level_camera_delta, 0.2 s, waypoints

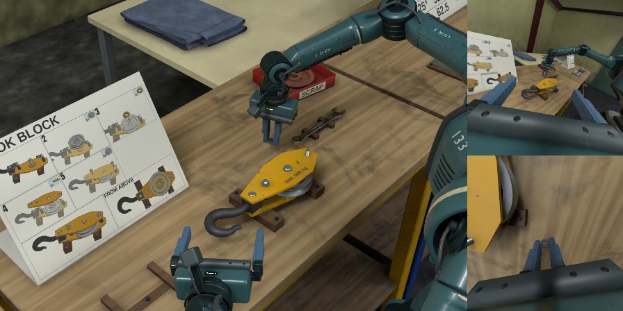R 94 939 1225, -1 100 1, -92 -2 38, 16. L -19 735 693, 13 7 99, 99 -7 -12, 110. Base. Camera 996, 0 63 78, 100 0 0

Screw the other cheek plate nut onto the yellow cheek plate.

R512485490500465499484 L500500500 B500500500
